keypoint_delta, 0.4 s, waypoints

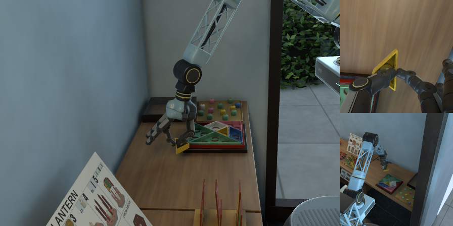R -20 667 1375, -21 98 -1, -98 -21 -5, 0, tips 0 -12 175, 30 106 172, 0 8 178, -30 106 172. Base. Camera 1551, -2 37 93, 100 6 0

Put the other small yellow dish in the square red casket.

R531492561504500515507500533t500516493i500496502m500476486r500503498 B500500500
